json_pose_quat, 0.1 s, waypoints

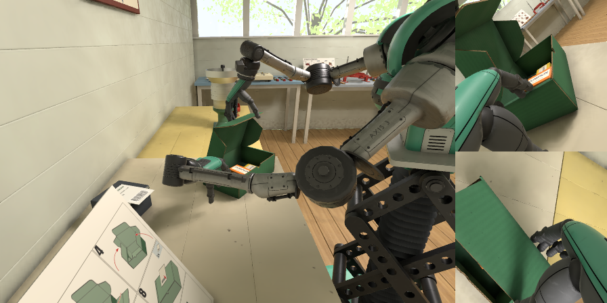R 493 -20 221, -39 -7 -92, 92 3 -39, 86, tips 16 -2 124, 21 103 125, 4 95 125, -12 94 122, -28 95 107. L 498 180 68, -1 -44 -90, 4 90 -44, 95, tips 16 10 124, 23 -102 126, 6 -99 127, -10 -40 66, -22 -39 60. Base. Camera 184 785 470, 39 -83 -40, -91 -42 -1
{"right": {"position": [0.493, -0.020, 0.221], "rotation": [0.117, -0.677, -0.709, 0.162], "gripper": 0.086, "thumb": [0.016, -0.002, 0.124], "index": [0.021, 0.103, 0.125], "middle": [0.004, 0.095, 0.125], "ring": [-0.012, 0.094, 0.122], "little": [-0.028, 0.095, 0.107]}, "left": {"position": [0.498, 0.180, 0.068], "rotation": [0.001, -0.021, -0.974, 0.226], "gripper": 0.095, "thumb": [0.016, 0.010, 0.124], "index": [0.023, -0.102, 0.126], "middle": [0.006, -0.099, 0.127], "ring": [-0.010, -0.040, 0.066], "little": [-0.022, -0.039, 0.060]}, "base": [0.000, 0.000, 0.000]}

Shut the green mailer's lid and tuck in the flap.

{"right": {"position": [0.492, -0.044, 0.228], "rotation": [0.117, -0.618, -0.749, 0.209], "gripper": 0.059, "thumb": [0.016, 0.023, 0.125], "index": [0.020, 0.088, 0.128], "middle": [0.004, 0.094, 0.126], "ring": [-0.012, 0.095, 0.122], "little": [-0.028, 0.097, 0.107]}, "left": {"position": [0.498, 0.188, 0.072], "rotation": [0.003, -0.011, -0.978, 0.207], "gripper": 0.085, "index": [0.024, -0.102, 0.125], "middle": [0.005, -0.079, 0.126]}}
